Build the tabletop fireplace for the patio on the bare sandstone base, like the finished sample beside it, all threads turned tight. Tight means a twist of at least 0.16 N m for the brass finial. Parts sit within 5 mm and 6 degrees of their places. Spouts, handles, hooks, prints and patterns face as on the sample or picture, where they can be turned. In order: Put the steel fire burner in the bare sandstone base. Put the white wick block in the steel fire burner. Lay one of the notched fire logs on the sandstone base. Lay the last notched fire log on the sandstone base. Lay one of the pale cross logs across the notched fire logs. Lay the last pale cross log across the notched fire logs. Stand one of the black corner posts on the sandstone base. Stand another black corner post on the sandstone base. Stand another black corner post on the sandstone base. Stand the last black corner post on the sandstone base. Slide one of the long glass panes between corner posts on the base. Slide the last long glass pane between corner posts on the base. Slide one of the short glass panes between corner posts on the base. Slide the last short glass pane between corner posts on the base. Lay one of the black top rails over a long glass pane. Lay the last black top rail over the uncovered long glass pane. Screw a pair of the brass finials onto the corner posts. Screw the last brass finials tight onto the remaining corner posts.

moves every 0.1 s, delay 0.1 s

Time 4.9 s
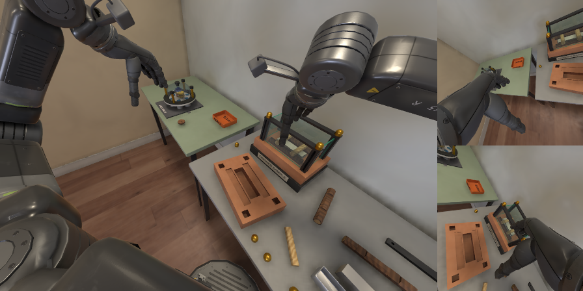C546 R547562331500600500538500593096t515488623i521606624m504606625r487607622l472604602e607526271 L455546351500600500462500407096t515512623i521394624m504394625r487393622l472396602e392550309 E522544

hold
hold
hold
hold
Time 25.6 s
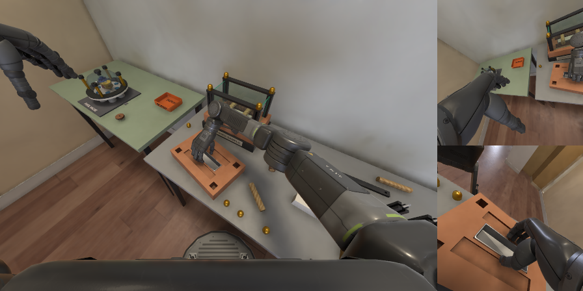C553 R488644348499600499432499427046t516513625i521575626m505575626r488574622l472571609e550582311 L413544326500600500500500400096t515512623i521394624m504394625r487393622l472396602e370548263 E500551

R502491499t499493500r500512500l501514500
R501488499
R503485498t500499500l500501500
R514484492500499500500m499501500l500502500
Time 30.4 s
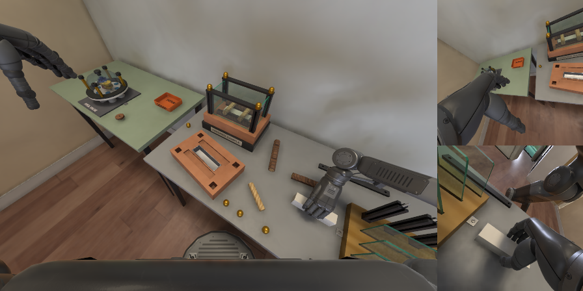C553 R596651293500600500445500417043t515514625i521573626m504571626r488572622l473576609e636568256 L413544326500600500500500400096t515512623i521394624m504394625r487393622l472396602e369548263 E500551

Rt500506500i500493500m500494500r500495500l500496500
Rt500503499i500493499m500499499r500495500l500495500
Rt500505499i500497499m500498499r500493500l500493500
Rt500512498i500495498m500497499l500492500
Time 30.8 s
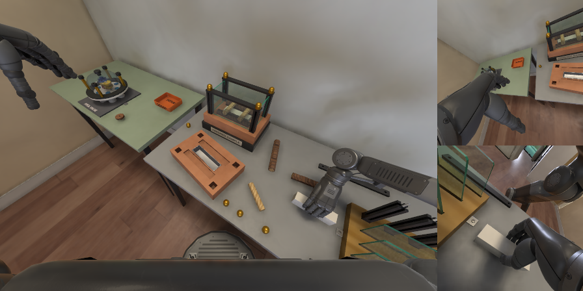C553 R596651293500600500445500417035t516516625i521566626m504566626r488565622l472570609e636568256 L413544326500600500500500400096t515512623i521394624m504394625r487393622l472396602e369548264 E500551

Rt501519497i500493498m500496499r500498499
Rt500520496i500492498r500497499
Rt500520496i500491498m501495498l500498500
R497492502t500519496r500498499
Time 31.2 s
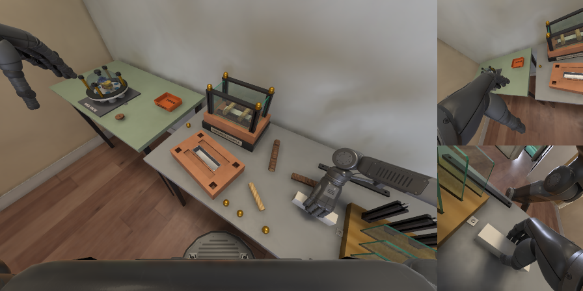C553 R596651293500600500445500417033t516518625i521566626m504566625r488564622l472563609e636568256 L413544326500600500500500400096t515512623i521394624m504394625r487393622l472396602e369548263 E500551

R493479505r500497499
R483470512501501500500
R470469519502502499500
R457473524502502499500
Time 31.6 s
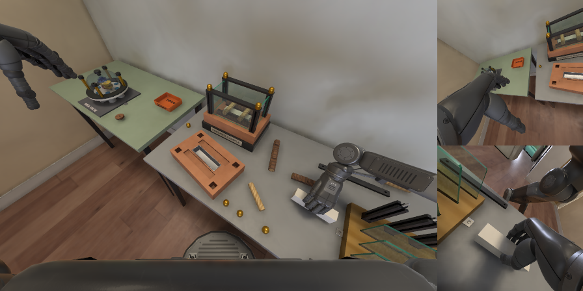C553 R592643297500600501444501417033t516518625i521567626m504566625r487564622l472562609e635568258 L413544326500600500500500400096t515512623i521394624m504394625r487393622l472396602e369548264 E500551

R452478525502502499500
R450483525502502499500
R450486524502502499500e480511537
R450487524502502499500
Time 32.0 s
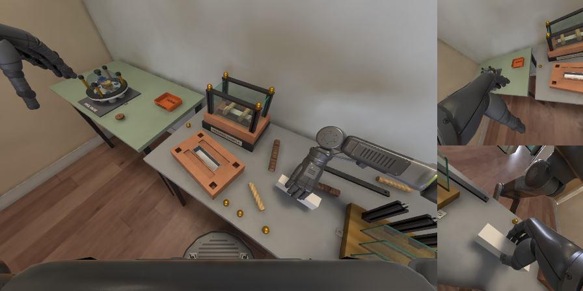C553 R575635306502600504442504419033t516518625i521567626m504566625r487564622l472562609e631572268 L413544326500600500500500400096t515512623i521394624m504394625r487393622l472396602e369548263 E500551

R450488524503502500500t499518496
R449490524503502500500
R449491524
R449491524502501499500
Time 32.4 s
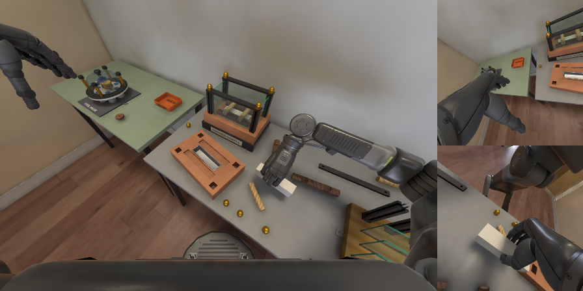C553 R551631317503600507440508421033t516518624i521567626m504566625r487564622l472562609e616578287 L413544326500600500500500400096t515512623i521394624m504394625r487393622l472396602e369548263 E500551

R449492524503502499500
R450493524503502500500
R450494523503502500500e458500529
R449496523e455497528
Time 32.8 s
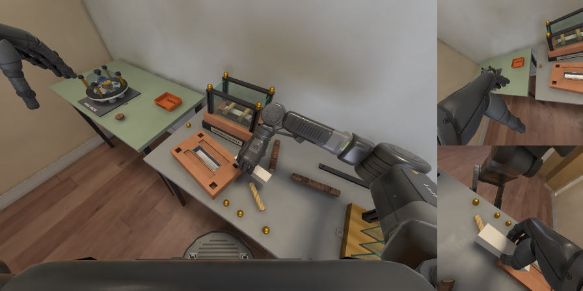C553 R530628328505599509438510422033t516518624i521567626m504566625r487564622l472562609e599580301 L413544326500600500500500400096t515512623i521394624m504394625r487393622l472396602e370548263 E500551

R450497524503501500500
R450498524503502500500
R450498524503502500500
R450501523503502500500
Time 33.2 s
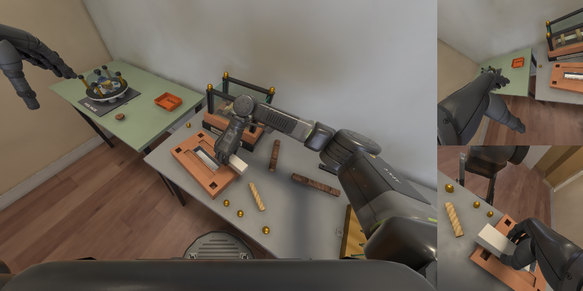C553 R509628338506599512436513424033t516518624i521567626m504566625r487564622l472562609e578579310 L413544326500600500500500400096t515512623i521394624m504394625r487393622l472396602e370548263 E500551

R452504521503502500500
R459508516503502499500
R469512511504502499500t498518497r501496499
R481512505
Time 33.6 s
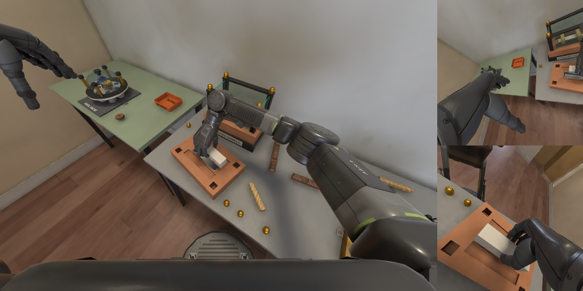C553 R490630346508599515434517427033t516518624i521567626m504566625r487564622l472562609e559578313 L413544326500600500500500400096t515512623i521394624m504394625r487393622l472396602e370548263 E500551

R493506501
hold
hold
hold
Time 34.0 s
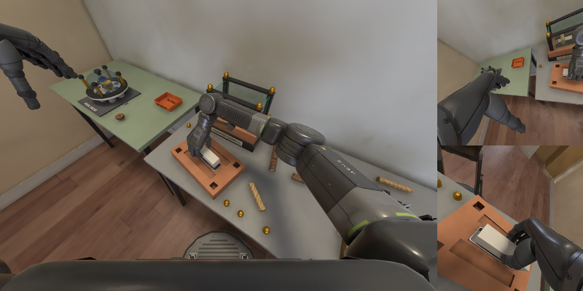C553 R486633348508598517434518427033t515518625i521566626m504566625r488564622l472562609e557579313 L413544326500600500500500400096t515512623i521394624m504394625r487393622l472396602e370548263 E500551

hold
hold
R502498498
hold
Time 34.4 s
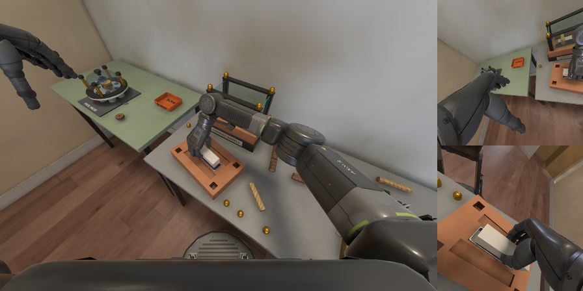C553 R486633348508598517434518427033t515518625i521566626m504566625r488564622l472562609e557579313 L413544326500600500500500400096t515512623i521394624m504394625r487393622l472396602e370548263 E500551

hold
hold
hold
R501501499501501500500
R502504500
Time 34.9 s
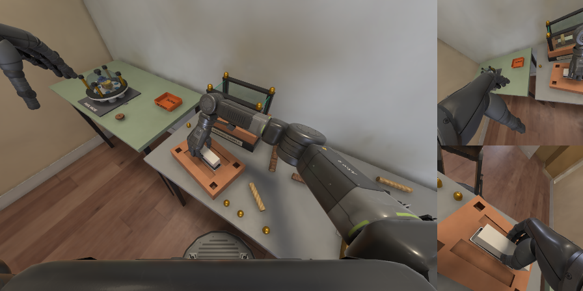C553 R487633347508598517434518427033t515518625i521566626m504566625r488564622l472562609e557579313 L413544326500600500500500400096t515512623i521394624m504394625r487393622l472396602e370548263 E500551

R503505500500501500500
R502504499
R500502498
R499501497
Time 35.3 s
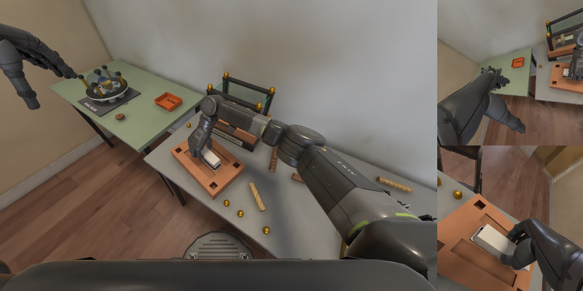C553 R487635348508598517433518428033t515518625i521566626m504566625r488564622l472562609e557580312 L413544326500600500500500400096t515512623i521394624m504394625r487393622l472396602e370548263 E500551

hold
R500499498499500501500
R502500500497500504500t500518496m500494498
R504501501494500507500
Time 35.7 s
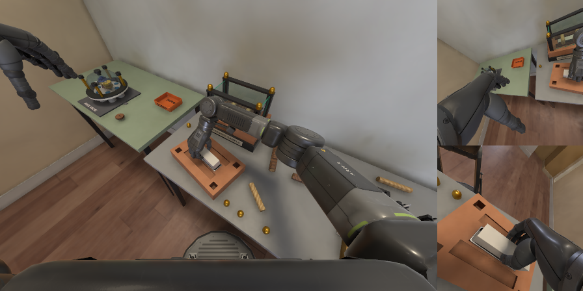C553 R487636347508598517433517428033t515518625i521566626m504566625r488564622l472562609e557580312 L413544326500600500500500400096t515512623i521394624m504394625r487393622l472396602e370548263 E500551

R506501502493500508500
R507500502494500507500
R505500501495500504500
R503500500496500502500
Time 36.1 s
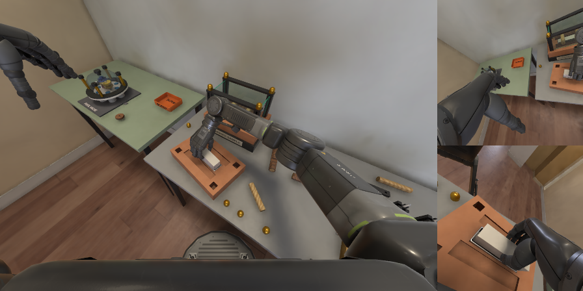C553 R488637348497600507432503427033t516518625i521566626m504565625r488564622l472562609e558583311 L413544326500600500500500400096t515512623i521394624m504394625r487393622l472396602e370548263 E500551

R501500499497499500500
R500501500498500498500e491494502
R499503501498500497500e487492503
R500505501498500497500e485494503
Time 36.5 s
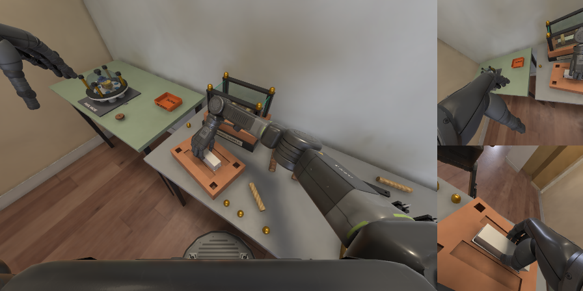C553 R488638348497600503432500427033t516518625i521566626m504565625r488564622l472562609e555582311 L413544326500600500500500400096t515512623i521394624m504394625r487393622l472396602e370548263 E500551

R500506500498500498500e488496501
R501506499e493497501
R501506499e496498500
R501505499e497499500
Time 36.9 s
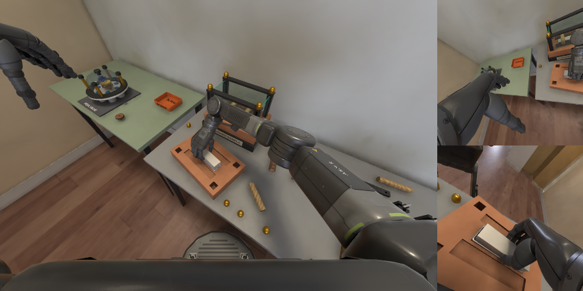C553 R488641348501600500432501427033t516518625i521566626m504565625r488564622l472562609e551580312 L413544326500600500500500400096t515512623i521394624m504394625r487393622l472396602e370548263 E500551

R501504499e497498501
R501502499e498498501
Re498498501
R501499499
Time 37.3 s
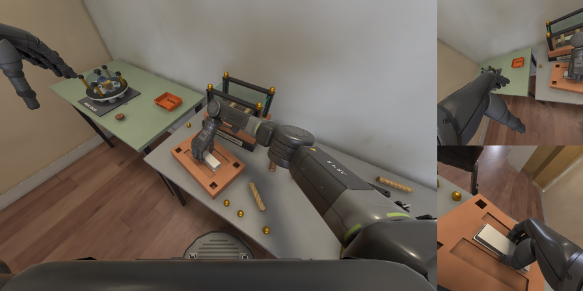C553 R488643348501600500432501427033t516518625i521566626m504565625r488564622l472562609e551579312 L413544326500600500500500400096t515512623i521394624m504394625r487393622l472396602e370548263 E500551

hold
hold
Rt500509499i500496499m500497499r500498499
Rt499500500i500499500m500499500r500499500
Rt500499500i500501500m500501500r500501500l500501500
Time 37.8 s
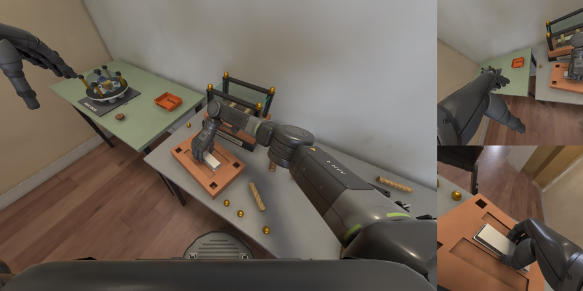C553 R488643348501600500432501427033t516518625i521566626m504565625r488564622l472562609e551579312 L413544326500600500500500400096t515512623i521394624m504394625r487393622l472396602e370548263 E500551

Rt500499500i500502500m500502500r500502500l500502500
R501496499t500499500i500503500m500503500r500503500l500503500
R501494499t500498500i500503500m500503500r500504500l500504500
R501492499t500494500i500511500m500511500r500511500l500513500
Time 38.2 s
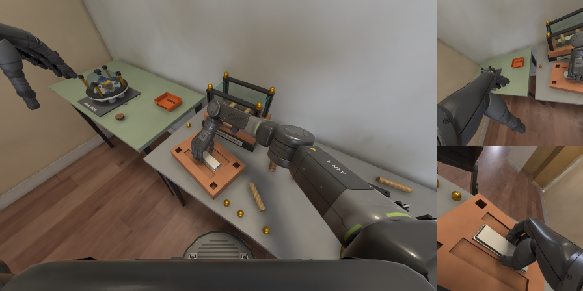C553 R488643348501600500432501427038t516515625i521569626m504568626r488567622l472564609e551579312 L413544326500600500500500400096t515512623i521394624m504394625r487393622l472396602e370548263 E500551

R501491499t500491500i500514500m500515500r500515500l500517500
R501488499t499495500l500515500
R503485498500501500500t499499500r500508499l501509500
R514483495500506500500t500502500l500506500
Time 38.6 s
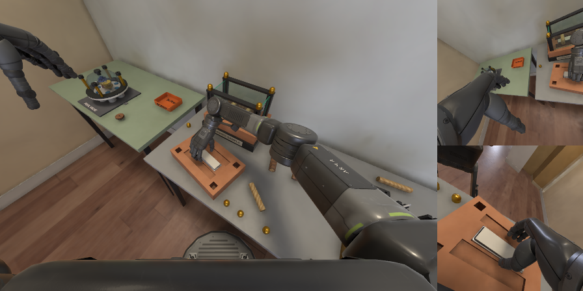C553 R488639348501600500432501427059t515508625i521582626m504582626r488581622l472581610e553577313 L413544326500600500500500400096t515512623i521394624m504394625r487393622l472396602e370548263 E500551

R528483492500513500500r500502500
R545487492500519501500e570501493
R557492492500523501500e576501486
R565497493499524501500e575502477
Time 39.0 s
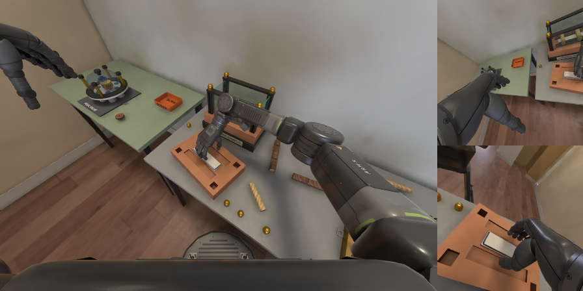C553 R501633346501600501418501442058t515510625i521583626m504583626r488584622l472586610e580577310 L413544326500600500500500400096t515512623i521394624m504394625r487393622l472396602e370548263 E500551

R567499494499525500500e571500470
R568501496500525500500e565498466
R567502498500524500500e558496463
R569504501500524500500e551495461
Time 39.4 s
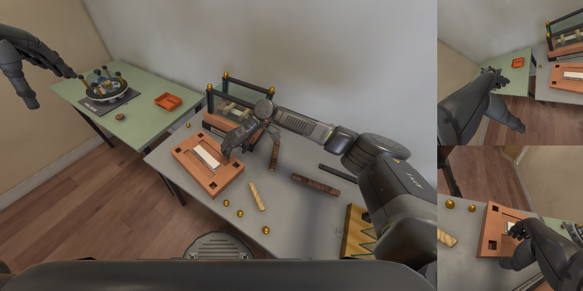C553 R528633344500600501403500475058t515510625i521583626m504583626r488584622l472586610e607577296 L413544326500600500500500400096t515512623i521394624m504394625r487393622l472396602e370548263 E500551

R567506505499525500500e542494462
R565510513500525500500e531495468
R561514520500523500500e520497477
R551518527500519500500
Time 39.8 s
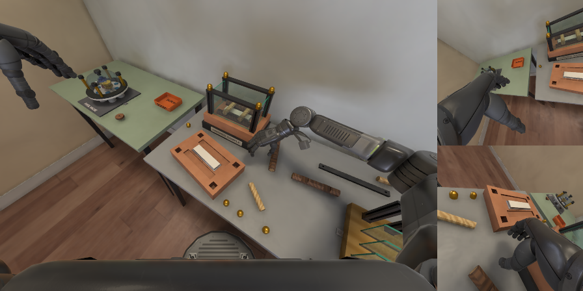C553 R555637348500600500401500510058t515510625i521583626m504583626r488584622l472586610e620575284 L413544326500600500500500400096t515512623i521394624m504394625r487393622l472396602e369548263 E500551

R541521532500516500500
R531521526500511500500
R523518517500506500500
R513510507
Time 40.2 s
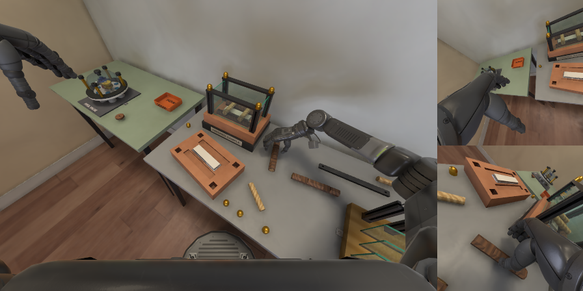C553 R570644358500600500404500529058t515510625i521583626m504583626r488584622l472586610e619578284 L413544326500600500500500400096t515512623i521394624m504394625r487393622l472396602e369548263 E500551

R505503502501501499500
hold
hold
hold
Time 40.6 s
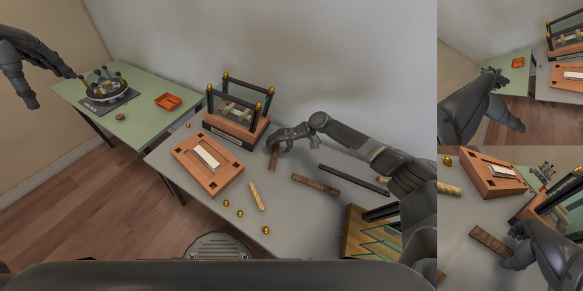C553 R574647360500600500405500532058t515510625i521583626m504583626r488584622l472586610e618579284 L413544326500600500500500400096t515512623i521394624m504394625r487393622l472396602e369548263 E500551

hold
hold
R499499500
hold
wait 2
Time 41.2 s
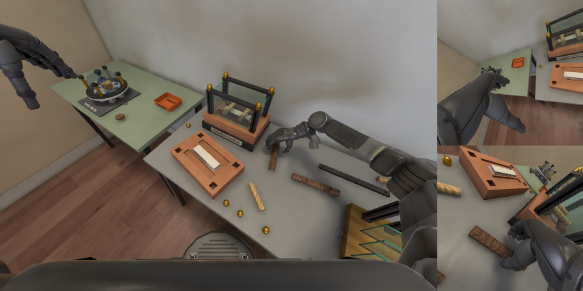C553 R574647360500600500405500532058t515510625i521583626m504583626r488584622l472586610e618579284 L413544326500600500500500400096t515512623i521394624m504394625r487393622l472396602e369548263 E500551

R501505499t500505500i500496500m500495500r500495500l500496500
R501512499
R500517499i500496500m500495500r500495500
R500518499t500504500i500494500m500494500r500495500l500497499
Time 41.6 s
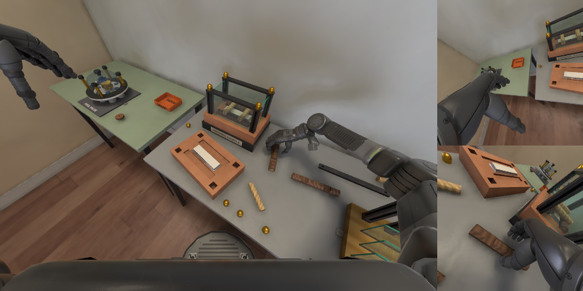C553 R574650360500600500405500532051t515514625i521580626m504579626r488580622l472582610e617580285 L413544326500600500500500400096t515512623i521394624m504394625r487393622l472396602e369548263 E500551

R500515499t499504500m500494500r500495500l500497500
R500511499t499504500i500494500m500494500r500495500l500496500
R501506499t500505500i500493500m500494500r500495500l500495500
Rt500505500i500493500m500494500r500494500
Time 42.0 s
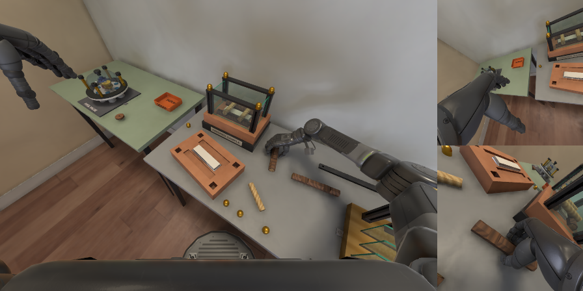C553 R574657360500600500405500532038t515519625i521572626m504571626r488573622l472577609e615584285 L413544326500600500500500400096t515512623i521394624m504394625r487393622l472396602e369548263 E500551

Rt500505500i500493500m500494500r500494500l500496500
Rt500505500i500493500m500494500r500494500l500495500
Rt500506500m500494500r500494500l500495500
Rt500501499i500499499m500497499r500494500l500495500
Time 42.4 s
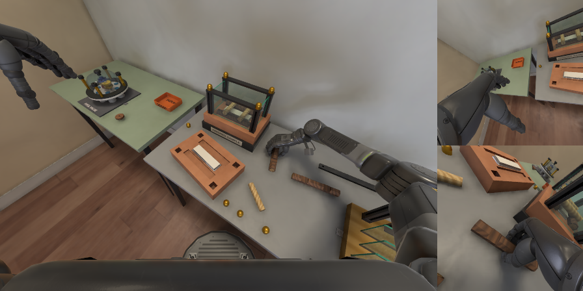C553 R574657360500600500405500532028t515523625i521566626m504566626r488567622l472572609e615584285 L413544326500600500500500400096t515512623i521394624m504394625r487393622l472396602e369548263 E500551

Rt501509498i500494498r500493500l500491500
Rt501517495i499490497m500497498l501491500
Rt502524494i499488497m500496498r500497499
Rr500496498
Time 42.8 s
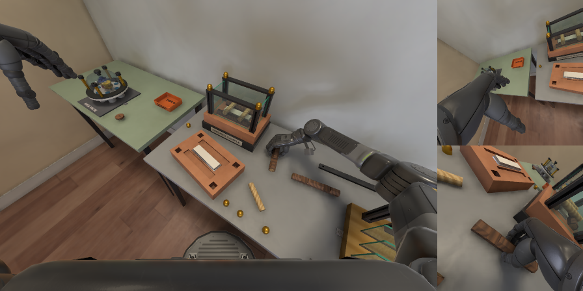C553 R574657360500600500405500532025t516524624i521565626m504564625r488562623l473562609e615584285 L413544326500600500500500400096t515512623i521394624m504394625r487393622l472396602e369548263 E500551

Rt501522494m500495498l500498500
Ri500487496
hold
R500491499500498500500t500521494
R500477499500493500500e504488503
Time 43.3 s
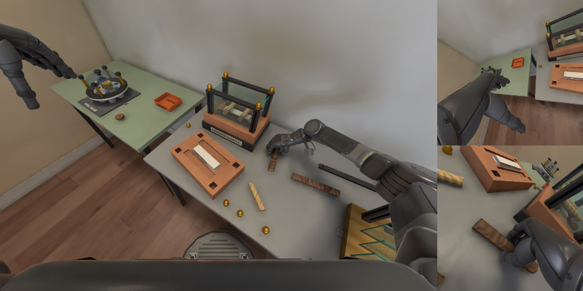C553 R574657360500600500405500531025t516525625i521565626m504564625r487562622l473560609e615583285 L413544326500600500500500400096t515512623i521394624m504394625r487393622l472396602e369548263 E500551

R498467489500491500500e512483497
R493466470500491500500e522482483
R484473457500492500500e524485476
R473477455500492501500e519488480
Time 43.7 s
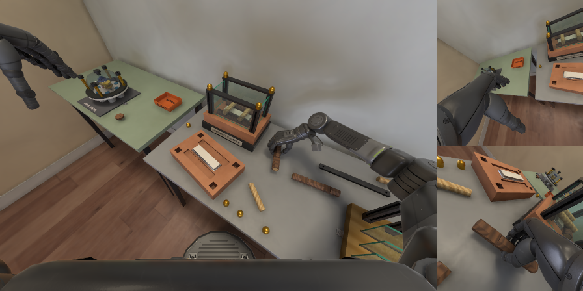C553 R572645352501600500402501520025t516524625i521565626m504564625r487562622l473560609e622576279 L413544326500600500500500400096t515512623i521394624m504394625r487393622l472396602e369548263 E500551

R461483463500490501500e507494493
R452484475500487500500e495499508
R446485485500484500500e484503521
R444486491499483500500e477505529
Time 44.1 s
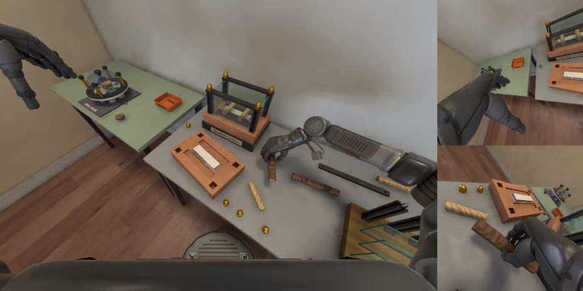C553 R555638340500600501400500504025t516524625i521565626m504564625r487562622l473560609e622576282 L413544326500600500500500400096t515512623i521394624m504394625r487393622l472396602e369548264 E500551

R443486494499482500500e471504533
R444486497500481500500t499521494m501496499
R443486499500481501500
R443488499500481501500
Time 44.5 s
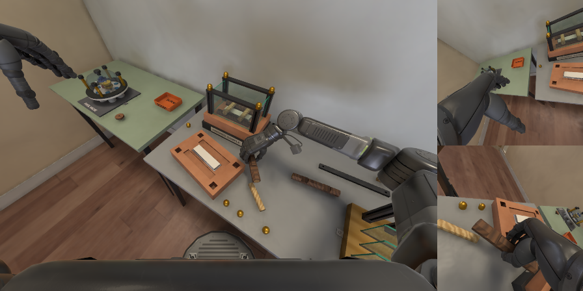C553 R535634337500600500402500481025t516524625i521565626m504564625r487562622l473560609e612577292 L413544326500600500500500400096t515512623i521394624m504394625r487393622l472396602e369548263 E500551

R444489500500481500500
R444490501500481500500e446497531
R442491502500480500500e440495529
R443494502501480500500e436496524
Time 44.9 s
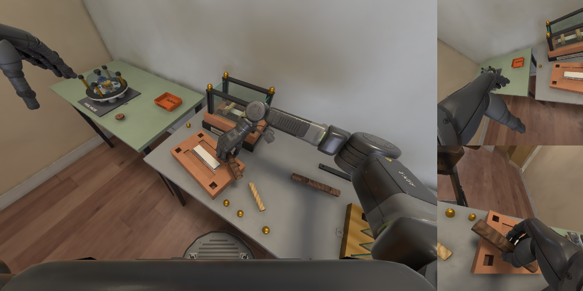C553 R508630338500600499412500452025t515524625i521565626m504564625r487563622l473560609e585577308 L413544326500600500500500400096t515512623i521394624m504394625r487393622l472396602e370548263 E500551

R444500502501481500500e433498517
R448507503501482501500e430499511
R459515503500484501500e437501503
R473521503500489500500
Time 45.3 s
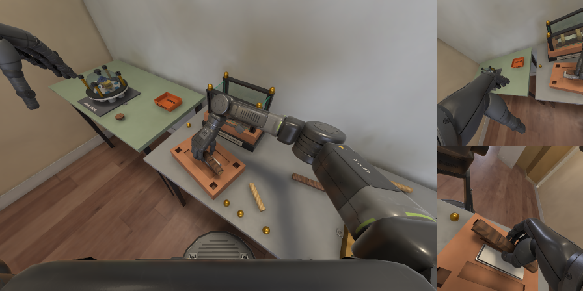C553 R485632339500600500429500430025t515524625i521565626m504564625r487563622l473560609e558577313 L413544326500600500500500400096t515512623i521394624m504394625r487393622l472396602e370548263 E500551

R488519503501494500500
R497510501
hold
hold
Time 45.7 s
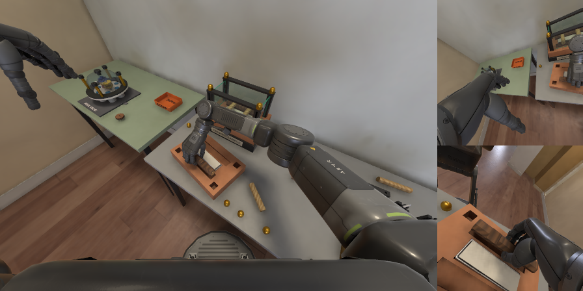C553 R480638340500600500435500424025t515524625i521565626m504564625r487563622l473560609e551579312 L413544326500600500500500400096t515512623i521394624m504394625r487393622l472396602e370548263 E500551

hold
hold
hold
R501502499500501500500
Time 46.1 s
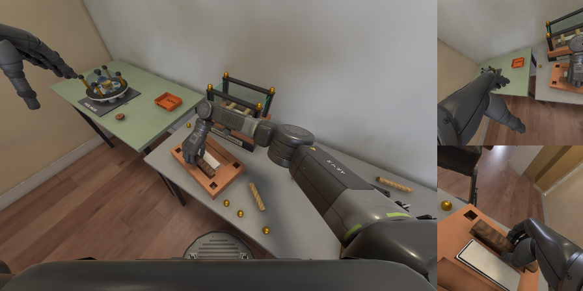C553 R480638341500600500435500424025t515524625i521565626m504564625r487563622l473560609e551579312 L413544326500600500500500400096t515512623i521394624m504394625r487393622l472396602e370548263 E500551

R501505499500502500500
R501507499499502500500
R501507499
R501506499
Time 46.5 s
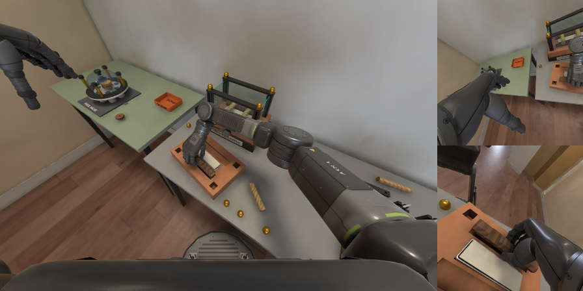C553 R480641341500600499433500426025t515524625i521565626m504564625r487563622l473560609e550580311 L413544326500600500500500400096t515512623i521394624m504394625r487393622l472396602e370548263 E500551

R501504499501500500500
R501502499
R501502499
hold
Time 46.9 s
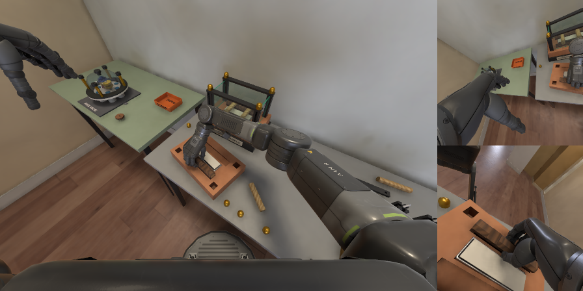C553 R480643341500600500433500426025t515525625i521565626m504564625r487563622l473560609e549581311 L413544326500600500500500400096t515512623i521394624m504394625r487393622l472396602e370548263 E500551

Rt498521493i499488496r501495498
hold
hold
Rt499511498i500494499m500498500r500497499
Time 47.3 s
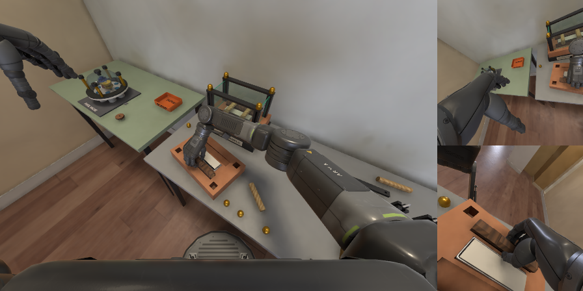C553 R480644341501600500433500426025t515524624i521565626m504564625r488563622l473560609e549581311 L413544326500600500500500400096t515512623i521394624m504394625r487393622l472396602e370548263 E500551

Rt501500500i501500500m500499500r499500500
Rt500499500i500501500m500501500r500501500l500501500
Rt500498500i500501500m500502500r500502500l500502500
R502497499t500498500i500502500m500503500r500503500l500503500
